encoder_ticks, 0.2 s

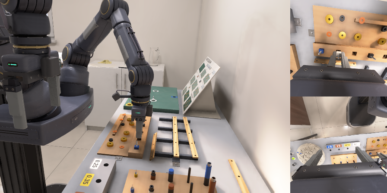R joints 16 -10 -15 113 -21 67 -25, 268 -422 255, 0 0 -100, 0 100 0, 110. L joints -39 63 -4 85 -17 46 53, 435 -100 49, 0 0 -100, -4 100 0, 15. Torso joints 530. Base. Camera 538 -801 430, -12 94 -31, 99 13 4
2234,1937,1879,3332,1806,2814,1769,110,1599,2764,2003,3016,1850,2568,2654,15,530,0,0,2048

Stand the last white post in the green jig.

2234,1937,1880,3332,1806,2814,1769,110,1600,2706,2005,3036,1854,2605,2640,0,530,0,0,2048
